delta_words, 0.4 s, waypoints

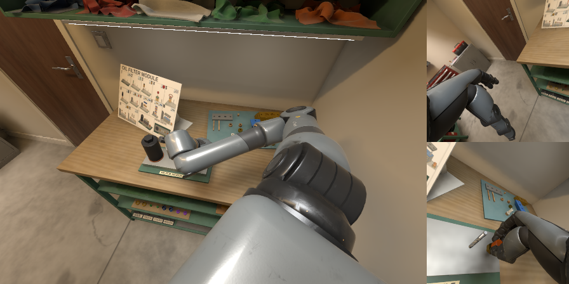R -54 544 407, -1 100 1, 58 -1 81, 9, tips 16 31 123, 24 55 124, 6 59 123, -14 43 56. L -548 369 48, 0 100 0, 74 0 -67, 96, tips 17 13 122, 29 -106 123, 6 -107 125, -18 -107 121. Base. Head -48 48. Camera 624, 0 74 67, 100 0 0

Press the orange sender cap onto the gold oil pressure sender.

R up 4 tipnear 1 close 9t504530488i499488495m500486494r500499501 L up 1 away 2 tipaway 0 B500500500 E502500
